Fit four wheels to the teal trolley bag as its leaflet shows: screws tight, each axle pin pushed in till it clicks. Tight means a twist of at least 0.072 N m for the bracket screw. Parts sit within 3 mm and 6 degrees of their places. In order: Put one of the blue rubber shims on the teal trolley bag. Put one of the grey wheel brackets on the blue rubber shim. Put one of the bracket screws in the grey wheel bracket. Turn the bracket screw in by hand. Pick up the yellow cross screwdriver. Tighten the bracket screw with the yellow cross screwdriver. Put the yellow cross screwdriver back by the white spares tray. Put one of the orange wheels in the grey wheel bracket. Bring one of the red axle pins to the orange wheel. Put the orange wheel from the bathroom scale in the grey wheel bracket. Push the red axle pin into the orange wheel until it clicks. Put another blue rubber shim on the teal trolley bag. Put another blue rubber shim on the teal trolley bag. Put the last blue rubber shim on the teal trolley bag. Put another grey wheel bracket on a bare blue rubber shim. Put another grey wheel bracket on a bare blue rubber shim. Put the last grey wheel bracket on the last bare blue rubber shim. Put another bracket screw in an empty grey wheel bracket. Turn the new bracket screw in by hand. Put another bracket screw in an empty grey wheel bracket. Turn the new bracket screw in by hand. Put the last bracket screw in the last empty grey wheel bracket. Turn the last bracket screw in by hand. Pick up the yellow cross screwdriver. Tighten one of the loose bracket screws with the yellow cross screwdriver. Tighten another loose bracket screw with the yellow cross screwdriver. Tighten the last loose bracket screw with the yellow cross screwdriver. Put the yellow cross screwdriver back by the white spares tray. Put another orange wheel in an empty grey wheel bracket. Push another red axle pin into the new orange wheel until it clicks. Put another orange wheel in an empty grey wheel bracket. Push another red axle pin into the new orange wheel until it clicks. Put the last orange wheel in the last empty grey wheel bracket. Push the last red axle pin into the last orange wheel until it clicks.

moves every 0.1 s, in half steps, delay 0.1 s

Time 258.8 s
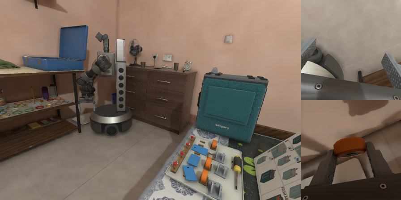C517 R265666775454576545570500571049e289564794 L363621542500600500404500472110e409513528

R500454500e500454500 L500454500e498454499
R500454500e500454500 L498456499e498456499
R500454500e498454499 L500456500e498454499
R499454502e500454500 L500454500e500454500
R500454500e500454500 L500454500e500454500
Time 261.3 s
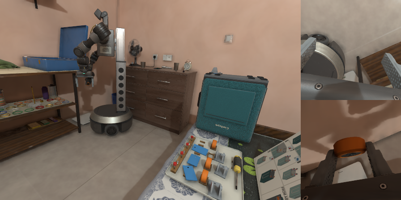C517 R265609775454576545570500571049e288508794 L363565542500600500404500473110e408456527

R500476500e498472496 L500476500e496472499
R501484498e501482498 L500482500e500482500
R501490498e502492501 Le502492501
hold
hold
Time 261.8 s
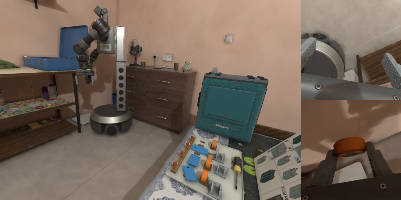C517 R265607775454576545570500571049e288504793 L363562542500600501404500473110e408452527

hold
hold
B500500492
B500500477
R500500503 L497498500 B500500460
L496498502 B500500447
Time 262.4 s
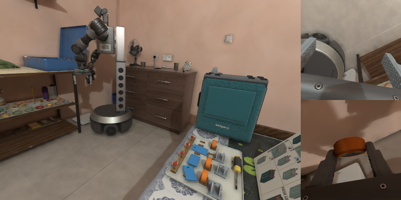C517 R272606784458576549576500565049e295504798 L352562544500600501402500480110e398452526

R500500503 B500500437
B500500430
L499498502 B500500429
B500500431
R502500501 B500500439
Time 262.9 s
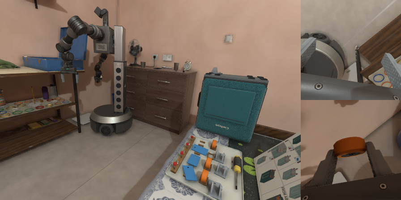C517 R298607807470576557588500547049e325503816 L320562555500600500400500503110e358452527

L501500498 B500500450
R500498500 B500500464
R498498499 B500500480
R497498498 L503500500
L504500498
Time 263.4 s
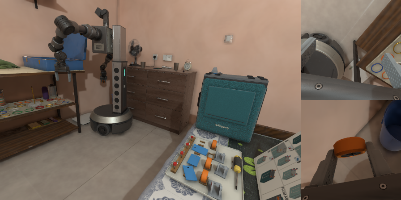C517 R312606815476577560593500536049e341503822 L306562562500600500401500514110e340452530

hold
hold
hold
R473494476494486498500 L512506501
R446488451487472493500 L524514500
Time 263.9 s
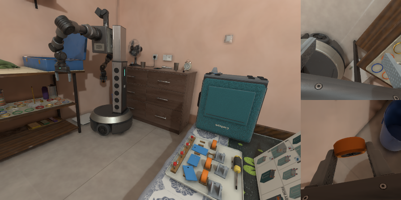C517 R311606814475577558592500539049e339503821 L307562562500600500401500514110e341452530

R433476439485464494500 L530520499
R441466445486466492500 L530520499
R444456447486466495500 L529518501
R446448449485464497500 L530516502e498494499
R449440448487464498500 L530516502e494492501
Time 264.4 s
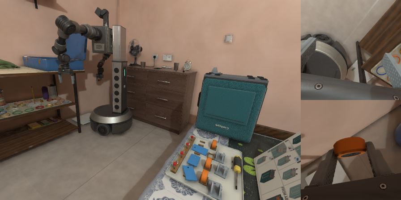C517 R294596798463585536574503568049e329491823 L315567562500600500401500514110e342451530

R453434449488464499500 L532518501e494494501
R457428450488464499500 L529518501
R460420449487464501500 L530518499
R463414449489464502500e495436524 L529516501e492498501
R466412451490464503500e498438520 L529516501e487498501
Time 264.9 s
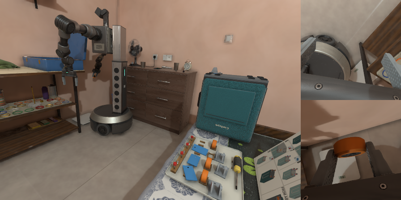C517 R284578786455588517552510585049e326476828 L322572562500600500401500514110e341450530

R468408452489464505500e503436520 L519512501
R471404452489464505500e509438521
R473400448491464506500e509442519
R475398450491464509500e513444517
R476400451491466509500e510442517
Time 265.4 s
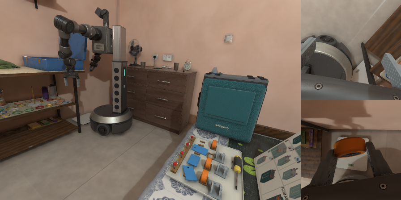C517 R277551773448585493519520596049e327461833 L324573562500600500401500514110e340450530

R479400450490466510500
R480398449492466511500
R481396447493466513500
R483398446492466514500
R483400446495466514500e503448500
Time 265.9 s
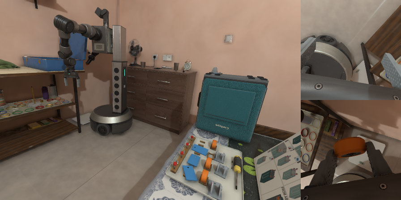C517 R272528761445579474491526596049e330449835 L325573562500600500401500514110e340450530

R484404447502470511500e479438485
R485402445509476511500e459422468
R486406441515478511500e446412451
R487408436517476510500
R485412432517476510500
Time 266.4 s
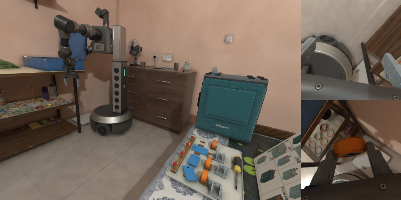C517 R268502745445577467464514592049e321429827 L324573562500600500401500514110e340450530

R483420428517476510500
R483430421519474511500
R482440418519474511500e453422412
R488462445513484507500
hold
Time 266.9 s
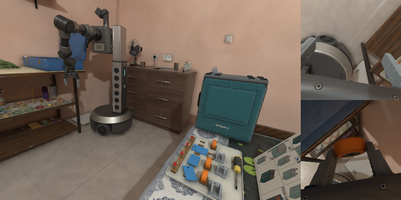C517 R265488729445577468448499586049e310410808 L324573562500600501401500514110e340450530

R500498500
hold
hold
hold
hold
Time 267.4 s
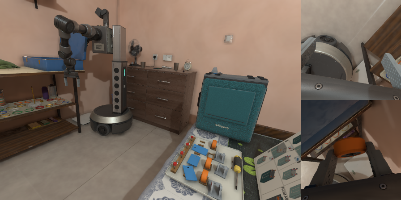C517 R265488729445577467448499585049e310410808 L324573562500600500401500514110e340450530

L498500499
R500500500
L500500500
hold
hold
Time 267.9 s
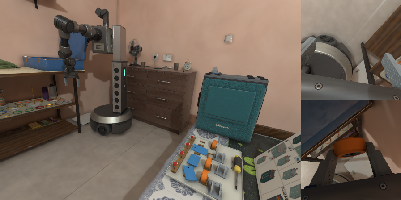C517 R265488728445577467448499585049e309410808 L324573562500600500401500514110e340450530

hold
B500500494
B500500480
R500498503 L499500502 B500500463
B500500451
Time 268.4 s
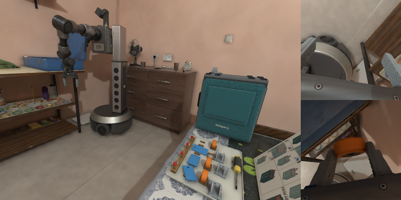C517 R267488734443577470453499588049e316410811 L318573565500600501402500519110e331450533

R501500506 L498498503 B500500451
B500500461
R501500498 B500500478
B495500488
R499498494 L502502497 B484500480
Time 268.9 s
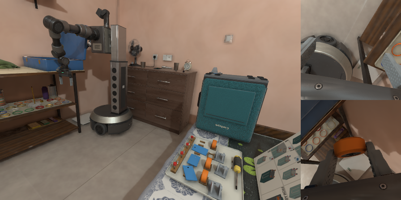C517 R275488748440577477464499593049e332410818 L304573574501600500405501531110e314451539

R504498498 B471501462
L504496501 B460502445
R512496504 B453503437
B449503433
B450503435
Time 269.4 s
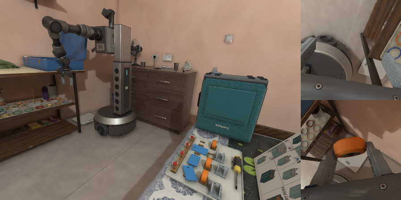C517 R312488759437577491485499599049e378410816 L303573583500600500414500551110e306451546

L498502499 B456502442
B465502454
B476501468
L499502502 B489500486
R492502501 L500502497 B495500497
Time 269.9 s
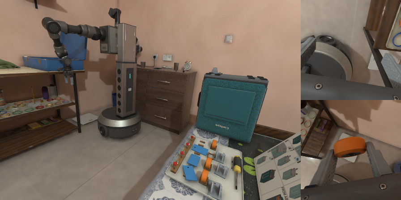C517 R335488761436577499497499600049e412410808 L304573587500600500421500561110e301451552

B493500496
B486500491
B479501487
B473501484
R504498498 B468501482
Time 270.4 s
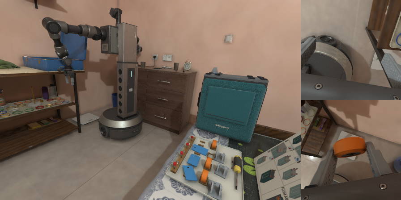C517 R344488759436577501501499600049e423410803 L307573586500600500423500564110e303450551

B463501480
L499500502 B457501475
R504498498 B452501472
B447502469
L501500498 B442502466
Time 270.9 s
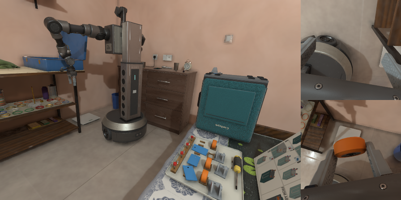C517 R373488747437577508512499599049e453410785 L318573580500600500431500572110e310450546

B439502465
R500498500 B435502463
L500500500 B432503460
B430503459
B427503458
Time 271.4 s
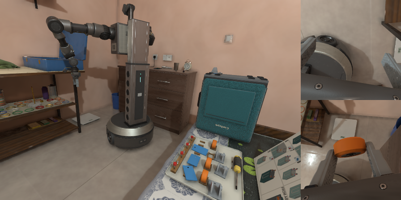C517 R411488728438577517526499597049e495410754 L332573570501600500442500581110e318451538

B425503457
B424503456
B424503456
B425503456
B425503456
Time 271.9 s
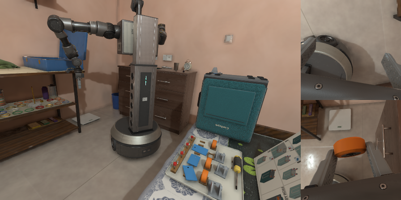C517 R449488699442577527541499591049e536410711 L345573556500600500456500590110e327451526

B425503456
B427503457
B430503459
B431503460
B434503462
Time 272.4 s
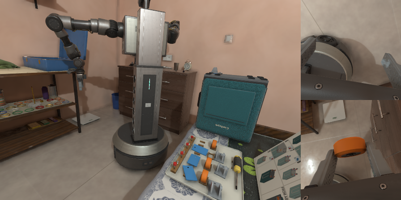C517 R478488670446577535554499584049e569410665 L355573543500600500469500595110e333451515

B437503464
B441502467
B446502470
B450502471
B455502474
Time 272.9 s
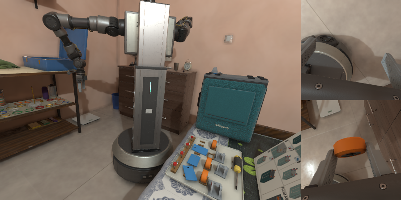C517 R502488638452577542565499576049e590410624 L363573529501600500482500598110e337451505

B460501478
B467501482
R496502502 L498500499 B472501485
B477501488
B483501493
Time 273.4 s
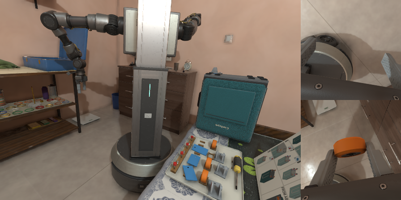C517 R510488623454577545569499572049e599410600 L365573522501600500488500599110e338450499

B490501496
hold
B500501495
R500500503500498500500 B501501487
B500501477
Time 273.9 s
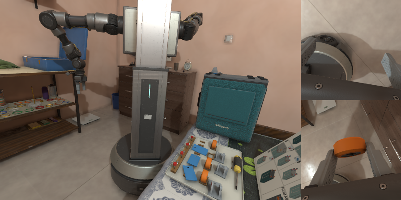C517 R513488620455577545570499571049e600410596 L366573523501600500490500600110e338450499

R504498498 L502498501 B500501470
B500501464
B500501458
R502502501500502500500 B500501451
B500501445
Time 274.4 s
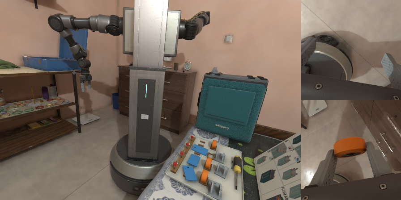C517 R532488616463577552581499559049e613410581 L371573543501600500505500600110e340450521

B500501439
L502500501 B501501434
L502500501 B501501429
B501501424
B500501421
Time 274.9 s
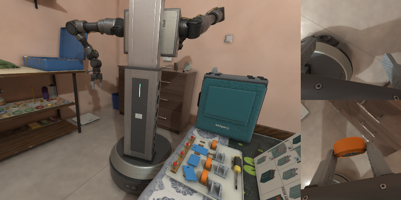C517 R558488606475577559592499539049e631410550 L385573571501600500528500596110e351451560

B501501418
B501501417
R501498498 L500500500 B501501415
L502500501500502500500 B501501414
L500500500 B501501413
